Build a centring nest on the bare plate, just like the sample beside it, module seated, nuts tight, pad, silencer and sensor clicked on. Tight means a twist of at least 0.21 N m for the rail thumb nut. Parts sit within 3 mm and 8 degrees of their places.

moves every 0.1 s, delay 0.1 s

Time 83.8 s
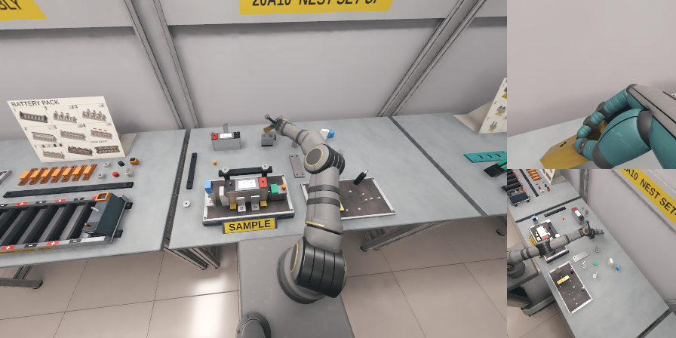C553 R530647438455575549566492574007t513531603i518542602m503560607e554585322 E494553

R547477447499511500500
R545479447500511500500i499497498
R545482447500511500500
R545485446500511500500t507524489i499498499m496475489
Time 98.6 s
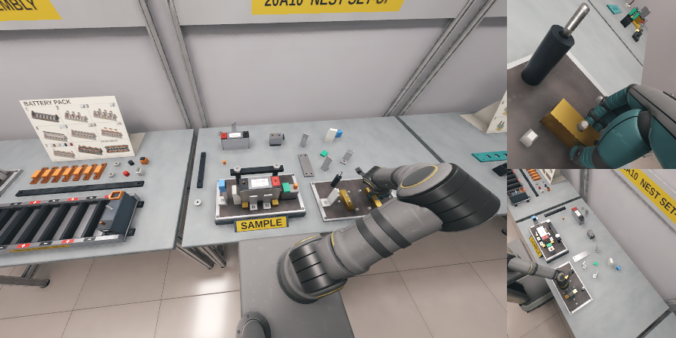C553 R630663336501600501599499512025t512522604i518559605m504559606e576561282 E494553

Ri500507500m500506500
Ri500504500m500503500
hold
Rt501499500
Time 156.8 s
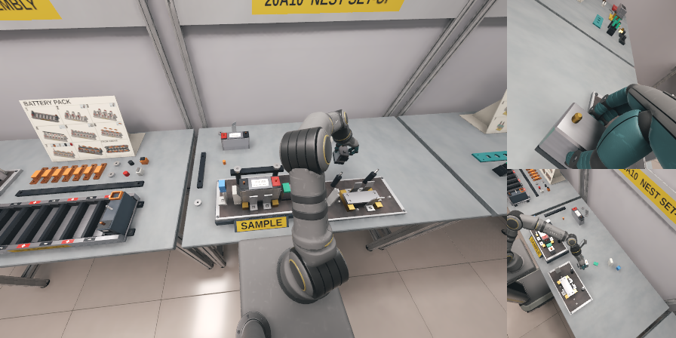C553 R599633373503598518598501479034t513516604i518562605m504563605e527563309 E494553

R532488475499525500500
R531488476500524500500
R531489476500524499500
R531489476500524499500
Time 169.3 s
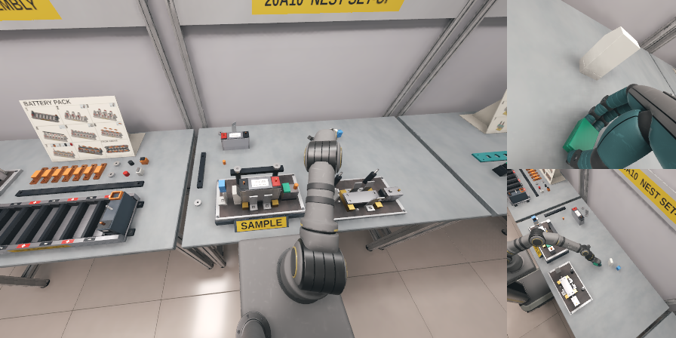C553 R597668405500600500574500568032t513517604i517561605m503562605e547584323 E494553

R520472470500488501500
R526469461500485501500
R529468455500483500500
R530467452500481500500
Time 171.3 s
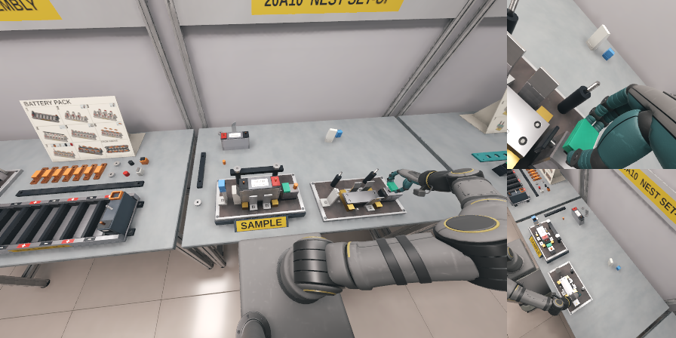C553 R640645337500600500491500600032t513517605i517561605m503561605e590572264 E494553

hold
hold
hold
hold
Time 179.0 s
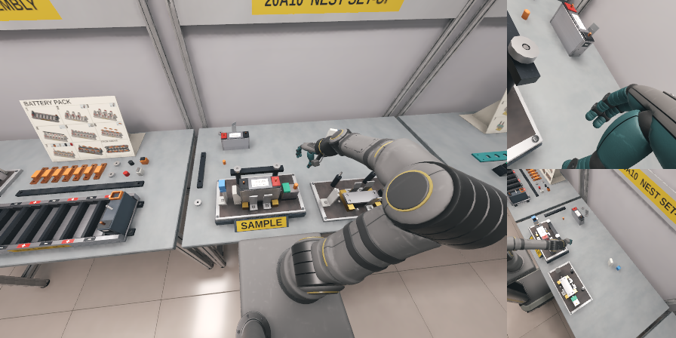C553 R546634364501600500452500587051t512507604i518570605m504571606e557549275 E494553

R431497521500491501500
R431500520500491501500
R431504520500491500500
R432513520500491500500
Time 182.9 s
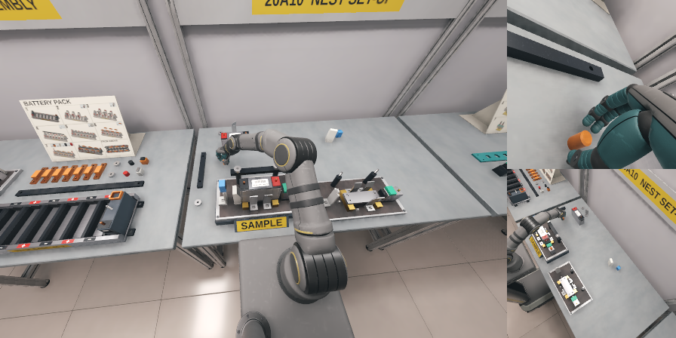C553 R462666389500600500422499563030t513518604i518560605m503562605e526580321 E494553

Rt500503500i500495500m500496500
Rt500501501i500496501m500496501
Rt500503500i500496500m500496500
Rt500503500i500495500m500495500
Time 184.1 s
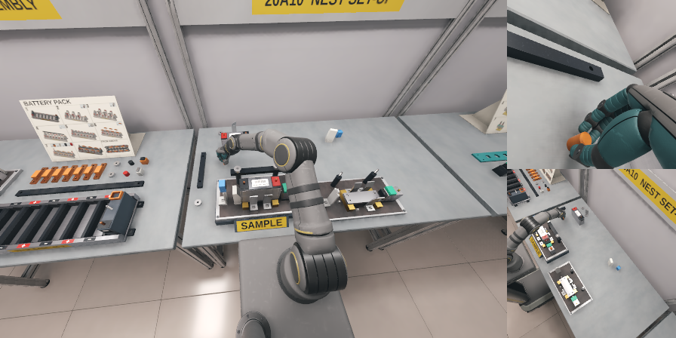C553 R462666389500600500422499563012t513523605i518550605m503546606e526580322 E494553

Rt500509498
R503495499t500509498i500495499m500498499
R506486498t501509497i499494497m500497498
R515476496500501500500t501510497i499493497m500496498
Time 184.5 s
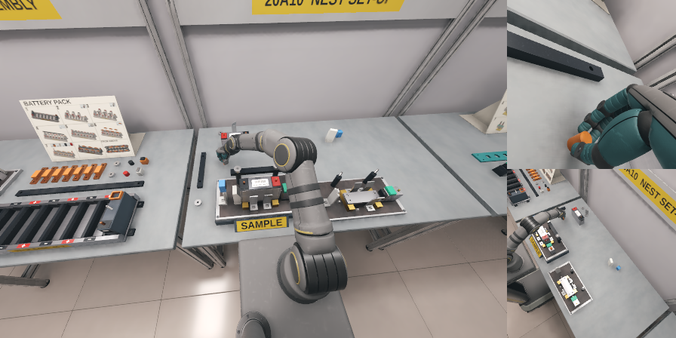C553 R463666389500600500422500563010t513526604i518549605m503548605e527579321 E494553

R527470493500503500500
R541470489500505500500
R554475486499507500500t501511497i500492498
R562481483499507500500t501513496m501496498
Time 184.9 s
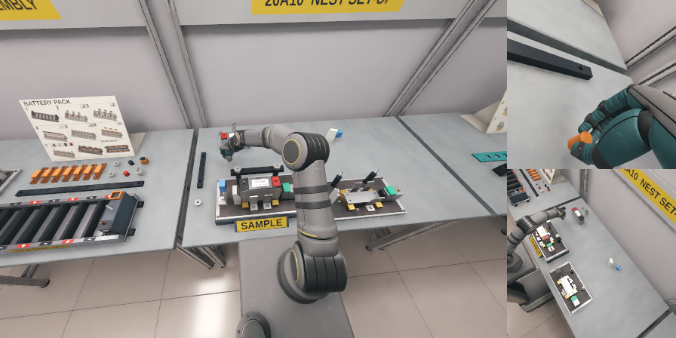C553 R472657386499600501425499566009t513526604i518548605m503547605e535569315 E494553

R566484482499508500500t501514496i499490497m501495498
R567486482499508500500t501515496
R567487482499508500500i499490496
R568487482499508500500
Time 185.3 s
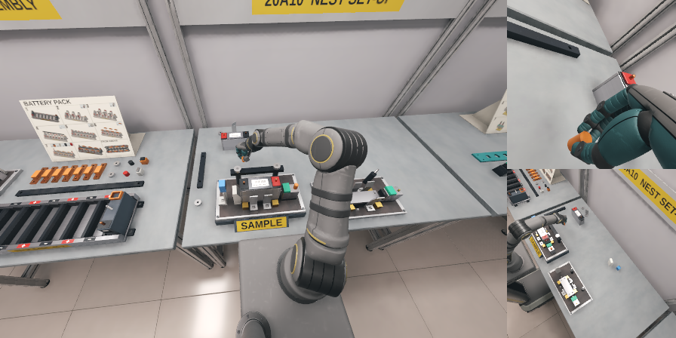C553 R493651381499600500431499573008t513526604i518548605m504547605e548561306 E494553

R567487482500508500500
R568487482500508499500
R567487482499507499500
R567486482499507500500
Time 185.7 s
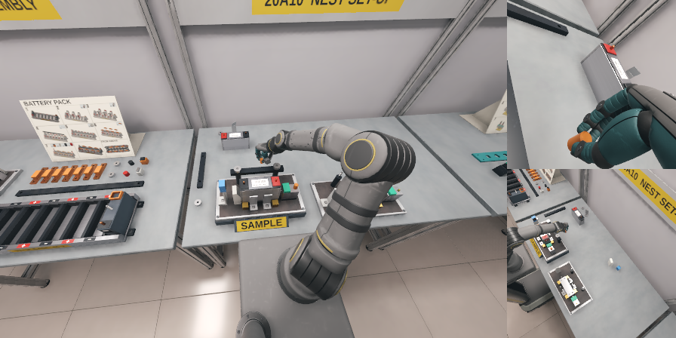C553 R515647375500600501438499579008t513526605i519547605m504547605e558556294 E494553

R567486482499508500500
R567486482500508500500
R567487482499508500500
R567487482499508500500
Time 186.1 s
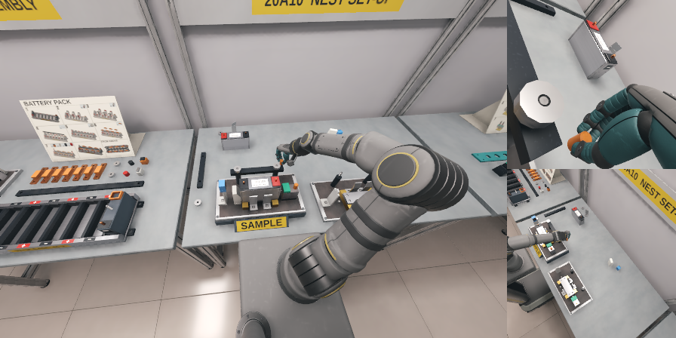C553 R537643369500600500445499584008t513526605i519547605m504547605e565554282 E494553

R567487482499508500500
R567487482500508500500
R567487482500508500500
R567487482500508499500
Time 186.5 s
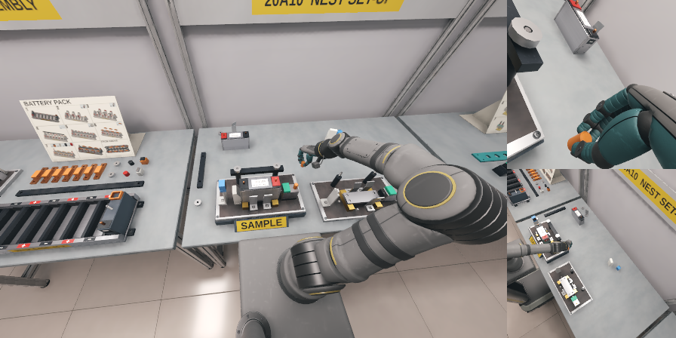C553 R559638363499600500453499588008t513526605i519547605m504547605e569554272 E494553

R566487482499508499500
R567489482499508499500e512507482
R567492482499508500500e515509485
R568495482500508500500t502510497i498493497m500496498
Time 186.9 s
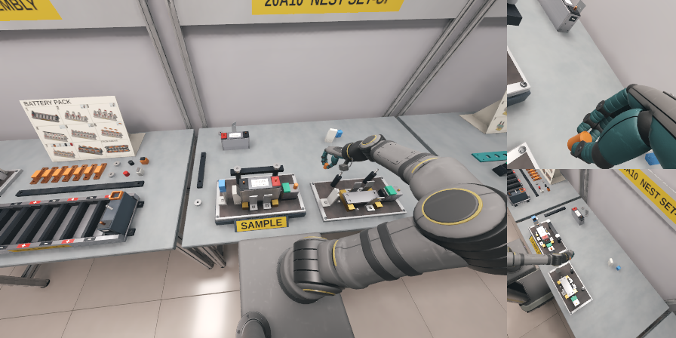C553 R581634357500600500461500592008t513526605i519547605m504547605e573555266 E494553

R567498482500508500500
R568501482500508500500t502511496
R567504482499508500500t501513496i500491497
R567505482499508499500t501514495i500490496
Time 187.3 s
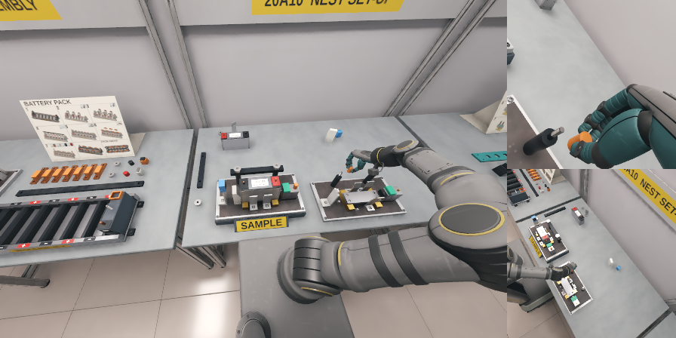C553 R603634351499600500470500595009t514526604i517548605m503547605e579560263 E494553

R567506482499508499500t501515495m500496498
R567507482500509499500
R567508482500509499500i499490496
R565510483500508499500
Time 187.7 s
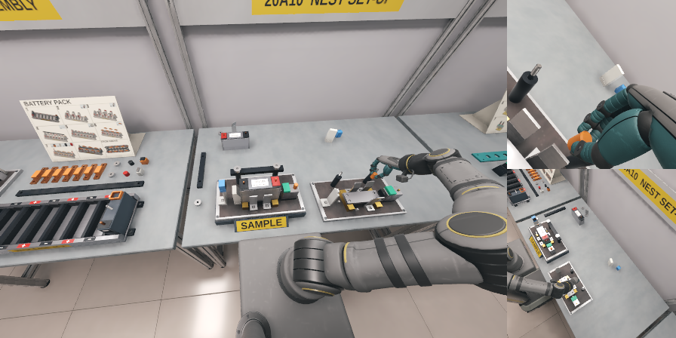C553 R625636345499600500479500598008t514527604i518548605m503547605e586567264 E494553

R561512483500507499500
R553514486500507500500
R542515489
R528512493499504499500
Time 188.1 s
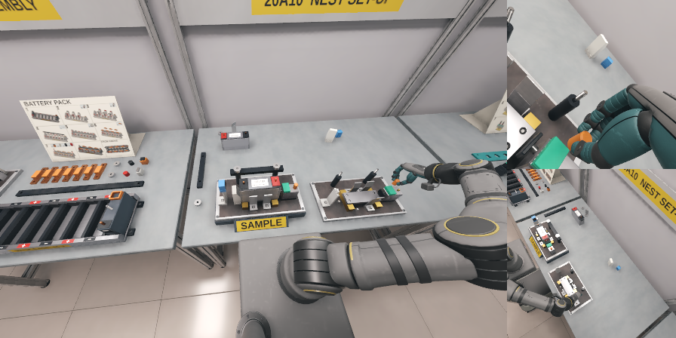C553 R645640340499600500487500599008t514527604i518548605m503547605e593577266 E494553

R515507496
R506503498
R501501500t499510497i499492497m501497499
hold
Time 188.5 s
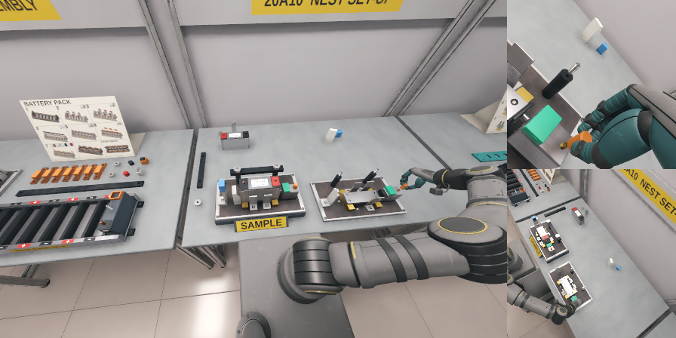C553 R651642338500600499489501599008t514527604i518548605m503547605e595580267 E494553

hold
Rt500510497
hold
R499499501
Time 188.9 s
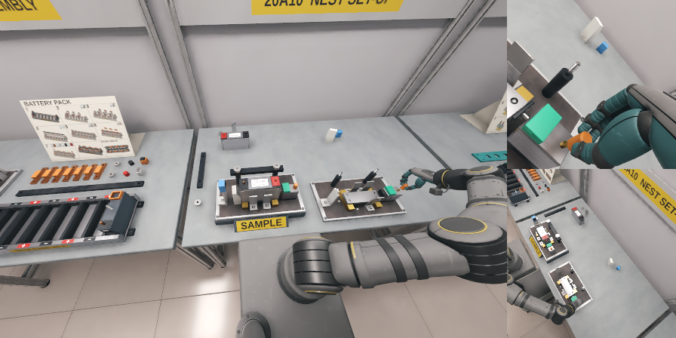C553 R651642338500600499490501599009t513526604i518548605m504547605e595580267 E494553

R498500501
hold
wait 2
R498501501502500502500
R498503501504500503500
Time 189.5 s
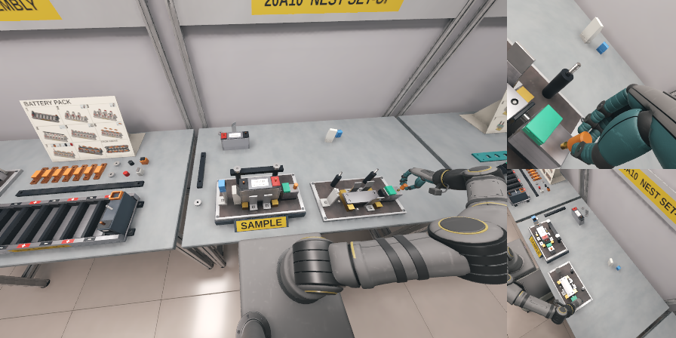C553 R650642338500600499490501599009t513526604i518548605m504547605e595580267 E494553

R498506500
R499508500
R499508500501500501500
R499507501
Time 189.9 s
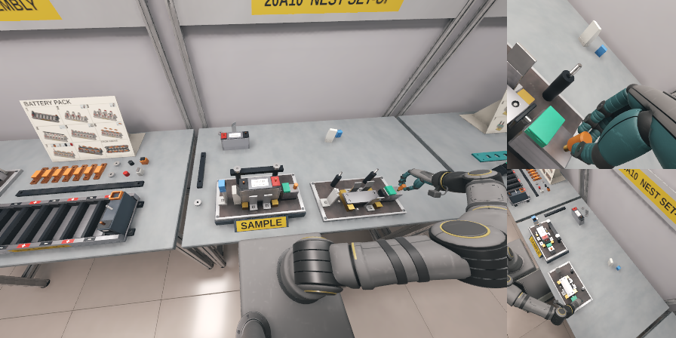C553 R650644338498600503490497599009t513526604i518548605m504547605e595581266 E494553

R499507501
R499506501
hold
hold
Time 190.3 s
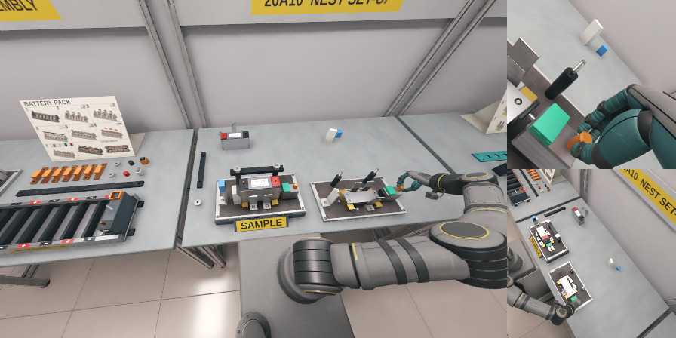C553 R649647339497600503490497599009t513526604i518548605m504547605e596582266 E494553

hold
R500502501500500501500t502513497i499491497
R500502501501500502500t502515495i499490495m500496498
R500504501t502517494i499488495m500495498
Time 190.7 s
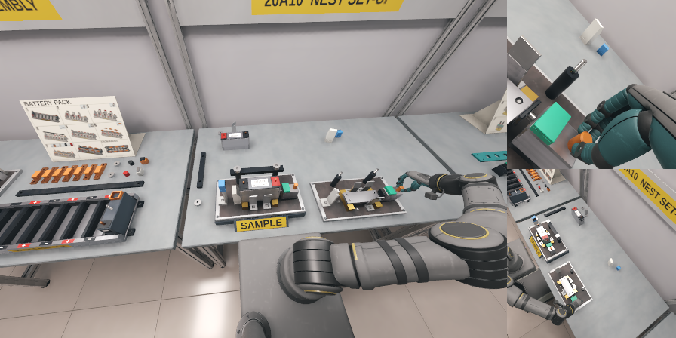C553 R650647339497600503490496599009t513526604i518547605m504547605e596583266 E494553

R500505501t502519494i499487495m500494498
R500507501t502519493
R500508501m500495498
R500510501
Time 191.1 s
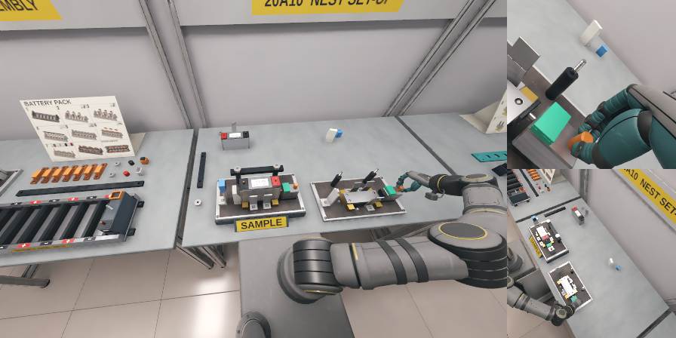C553 R650647339495600504490495599008t513526604i517547605m503547605e597583266 E494553

R500511501
hold
R500509501i500489495m501495497
R500506501
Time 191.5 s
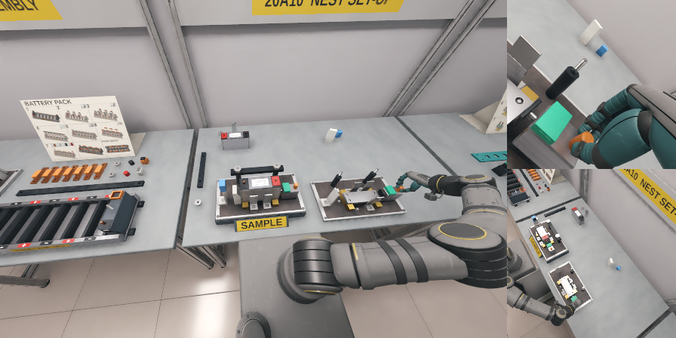C553 R650648339496600505490495599008t513526604i517546605m503546604e597584267 E494553

R500501501
R499497501
R499494501
hold
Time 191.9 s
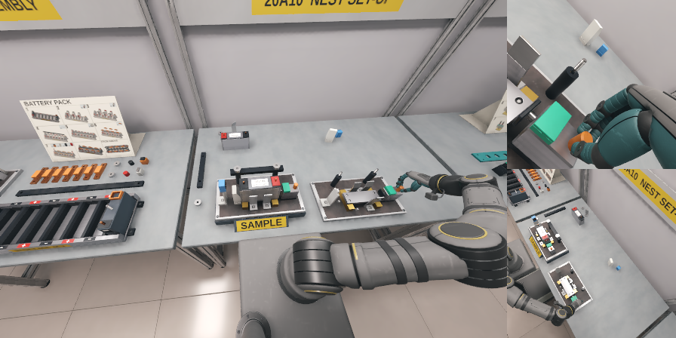C553 R650647339495600504490496599008t513526604i518547605m504547605e596583266 E494553

Rt501516495i499491496m500495498
Rt501518494i499489496m500494498
Rt502519493
Ri498488495m500493497
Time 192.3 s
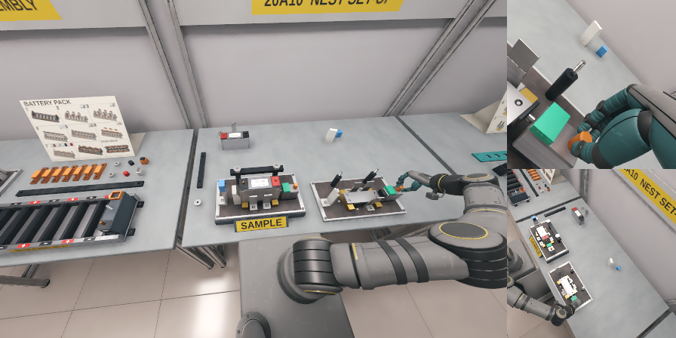C553 R649646338495600504490496599008t513527604i519548605m504547605e596583266 E494553

Rt501518494
R500499500500500501500
R501500500501500503500
R501501500
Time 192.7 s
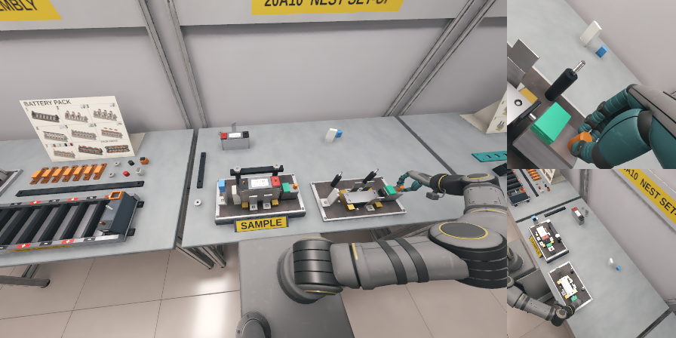C553 R650646338494600504490495599008t513526604i517548605m503547605e596583266 E494553

R501501501501500502500
hold
R499499501
hold
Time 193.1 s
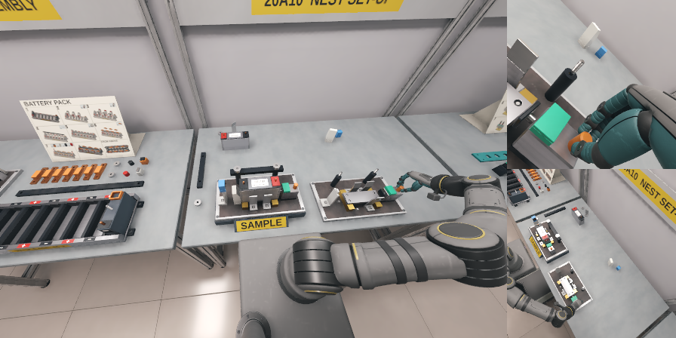C553 R650647339492600505490494599008t513526604i517547605m503547605e597585266 E494553

hold
Rt501514495i500491496m500495497
Rt500505499i500497499m500498499
Rt500499500i500501500m500501500
Rt500499500i499501500m500502500
Rt500498500i500502500m500502500
Rt500498500i500502500m500502500
Rt500495500i500507500m500507500
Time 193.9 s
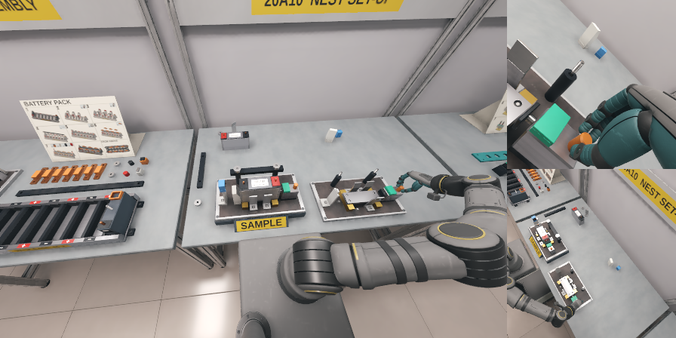C553 R650647339492600505490494599014t513523605i517550605m503549605e597584266 E494553

Rt500492500i500511500m500512500
Rt500494500
Rt500497500
hold
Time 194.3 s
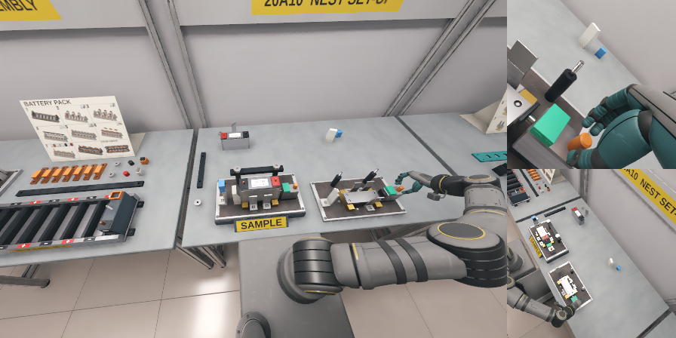C553 R650647339492600505490494599031t513517605i517560605m503561605e597584266 E494553

hold
Rt500501500
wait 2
R500493501t500495500i500505500m501505500
R500487501t500490500i500510500m501510500
R500482501
R499482500
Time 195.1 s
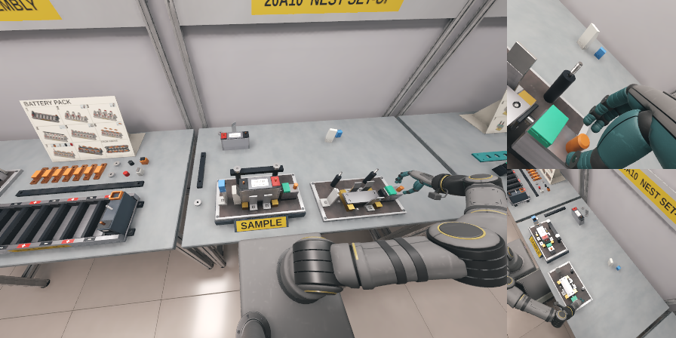C553 R650644339492600505490494599043t513512605i517567605m504568605e596583267 E494553

R499486500
hold
hold
hold
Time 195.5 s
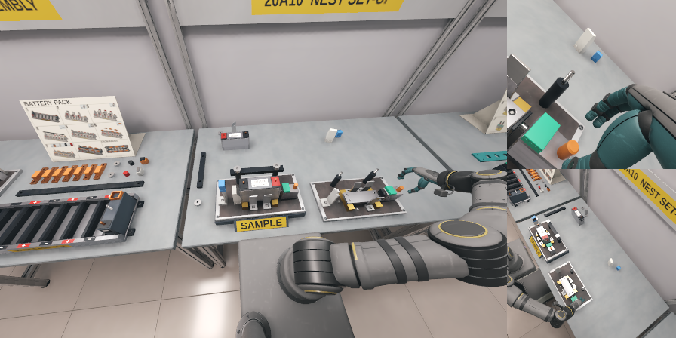C553 R650640338492600505490494599050t513508605i517571605m504571605e596582267 E494553

hold
hold
B500496500
B500488500
B500479500
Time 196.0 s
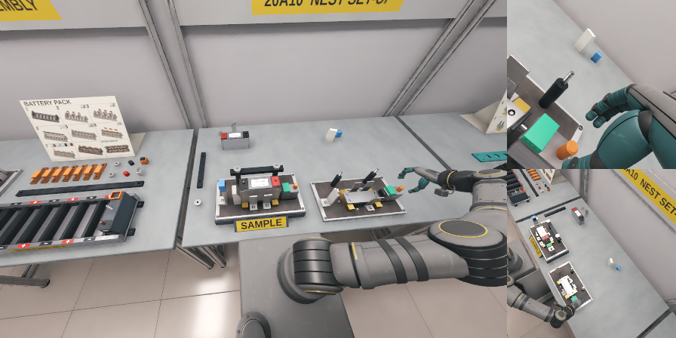C553 R650640338493600505490494599050t513508605i517571605m504571605e598582267 E494553

B500470500
B500462499
B500455499
B500448499
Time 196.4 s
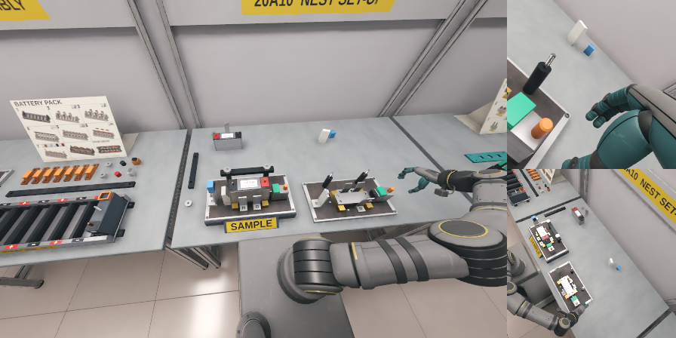C553 R650640338492600505490494599050t513508605i517571605m504571605e599582267 E494553

B500442500
B500438500
B501434499
B501431499
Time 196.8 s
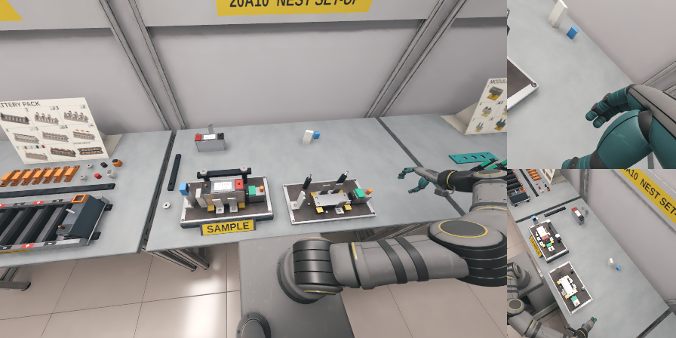C553 R650640338492600505490494599050t513508605i517571605m504571605e600582267 E494553

B500429499
R500500501 B500429499
B500429500
B500431500
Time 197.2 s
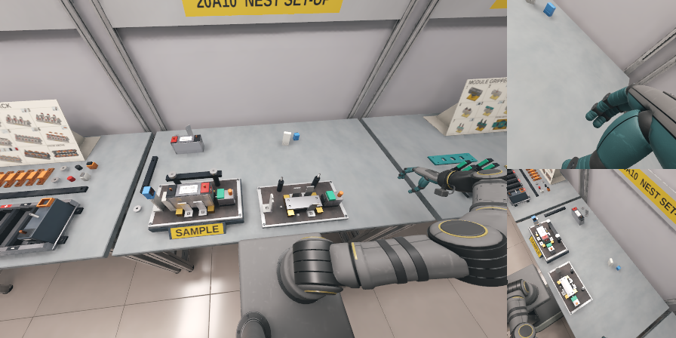C553 R650640339492600505490494599050t513508605i517571605m504571605e599582267 E494553

B500434499
B500439499
B501444499
B501449500
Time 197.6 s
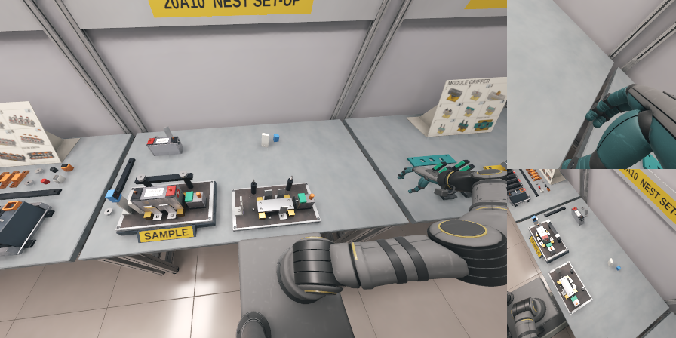C553 R650640339492600505490494599050t513508605i517571605m504571605e598582267 E494553

B500456500
B500463500
B500471499
B500480499
